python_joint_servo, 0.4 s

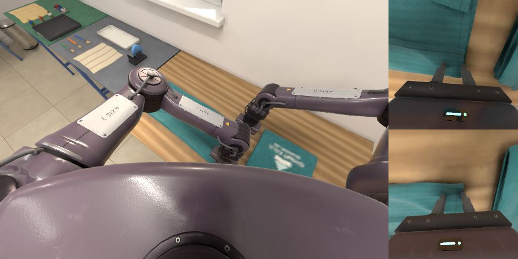R joints 88 49 -121 103 -58 -9 -3, 423 -242 21, 1 0 -100, -57 -82 0, 37. L joints 77 -14 -114 92 -70 -13 162, 255 -119 21, 0 0 -100, -57 -82 0, 38. Torso joints 755. Base. Camera 117 0 664, 44 2 -90, 4 -100 0
right.servo_j([1.536, 0.854, -2.116, 1.801, -1.011, -0.155, -0.056])
right.gripper.move(0.037)
left.servo_j([1.352, -0.251, -1.990, 1.610, -1.216, -0.229, 2.835])
left.gripper.move(0.038)
torso.move(0.755)
base.move(0.000, 0.000, 0.000)

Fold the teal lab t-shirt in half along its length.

right.servo_j([1.537, 0.843, -2.109, 1.795, -1.017, -0.150, -0.050])
left.servo_j([1.356, -0.243, -1.986, 1.618, -1.218, -0.228, 2.834])
